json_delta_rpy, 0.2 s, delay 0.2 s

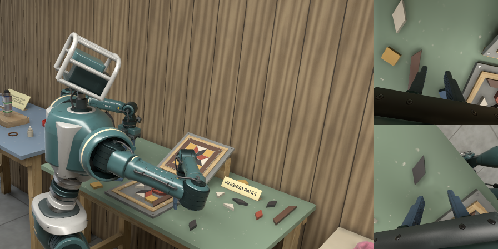R 375 -196 66, 0 1 -100, -98 21 0, 50. L 378 340 97, 0 0 -100, 35 -94 0, 36. Base. Camera -456 -1486 923, 51 80 -32, 86 -51 8

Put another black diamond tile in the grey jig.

{"right": {"position": {"x": 3.1, "y": -13.2, "z": -9.5}, "rotation": {"roll": 0.2, "pitch": 0.1, "yaw": -2.1}}}
